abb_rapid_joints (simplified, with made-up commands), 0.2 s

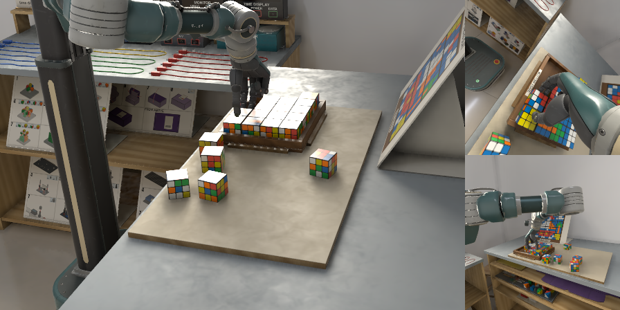R joints 93 49 -106 113 97 -58 -30, 434 -89 71, -1 -27 -96, -2 96 -27, 49, tips 15 15 125, 24 79 125, 6 78 126, -10 41 65, -21 39 59. Torso joints 640. Base. Camera 942 -1360 657, -35 82 -46, 93 36 -6
MoveAbsJ [92.6,48.5,-106.2,113.2,97.1,-57.7,-30.3], v10, fine, tool0;
g_MoveTo 48.6;
Set_thumb [14.8,14.9,124.7];
Set_index [23.9,78.6,125.5];
Set_middle [6.1,78.5,125.6];
Set_ring [-9.6,41.2,64.9];
Set_little [-21.4,38.5,59.2];
Set_torso [639.9];
Set_base [0.0,0.0,0.0];

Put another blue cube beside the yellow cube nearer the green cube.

MoveAbsJ [92.5,48.8,-106.2,113.2,97.2,-57.8,-30.6], v10, fine, tool0;
g_MoveTo 49.0;
Set_thumb [14.9,14.3,124.7];
Set_index [23.9,77.9,125.5];
Set_middle [6.1,77.8,125.6];
Set_ring [-9.6,40.5,65.8];
Set_little [-21.1,38.6,58.9];
Set_base [0.0,-0.1,0.0];
